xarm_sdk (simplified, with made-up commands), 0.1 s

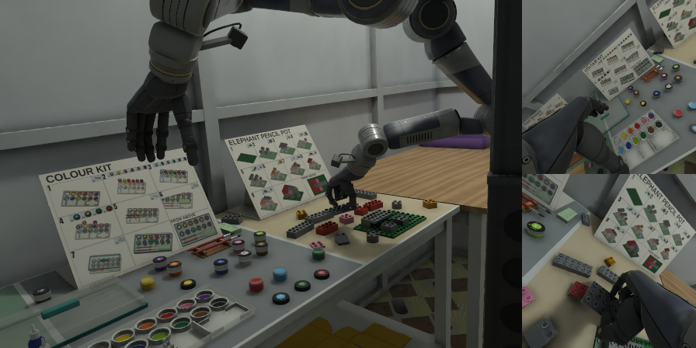R 315 -192 62, 0 0 -100, 89 -45 0, 19, tips 17 23 106, 17 70 108, 7 44 63, -10 41 57, -22 41 51. L 363 400 331, 0 0 -100, -95 30 0, 96, tips 15 12 123, 21 -106 124, 4 -106 125, -13 -107 122, -28 -104 102. Base. Camera -95 856 422, 53 -82 -21, -85 -52 -9
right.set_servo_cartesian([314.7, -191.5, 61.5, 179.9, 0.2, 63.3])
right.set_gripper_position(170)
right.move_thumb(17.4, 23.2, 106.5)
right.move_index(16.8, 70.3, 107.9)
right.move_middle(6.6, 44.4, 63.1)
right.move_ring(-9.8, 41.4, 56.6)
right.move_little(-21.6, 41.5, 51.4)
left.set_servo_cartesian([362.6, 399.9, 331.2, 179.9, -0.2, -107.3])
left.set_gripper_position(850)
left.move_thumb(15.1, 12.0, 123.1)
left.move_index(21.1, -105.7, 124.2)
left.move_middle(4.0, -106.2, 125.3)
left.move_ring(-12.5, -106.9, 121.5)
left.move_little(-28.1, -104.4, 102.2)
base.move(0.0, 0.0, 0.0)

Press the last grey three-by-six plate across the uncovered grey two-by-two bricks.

right.set_servo_cartesian([266.7, -208.3, 63.7, 179.9, 0.2, 67.1])
right.set_gripper_position(37)
right.move_thumb(18.0, 31.0, 103.9)
right.move_index(18.1, 62.2, 104.8)
right.move_middle(6.6, 44.5, 63.0)
right.move_ring(-9.9, 41.5, 56.5)
right.move_little(-21.2, 41.5, 51.2)
left.set_servo_cartesian([362.5, 400.1, 330.7, 179.9, -0.1, -107.3])
left.move_thumb(15.0, 12.0, 123.1)
base.move(0.1, 0.1, 0.0)
